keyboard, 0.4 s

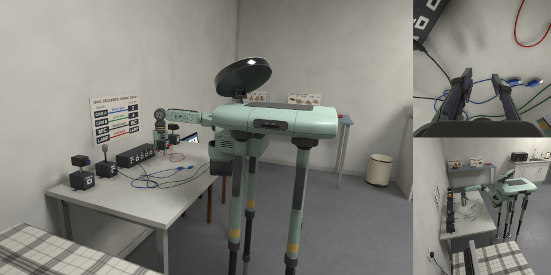R -273 499 1509, -1 100 0, 94 1 35, 40. Base. Camera 598, 0 25 97, 100 -2 0

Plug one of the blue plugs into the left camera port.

> d53 f3 w2 e17 z3
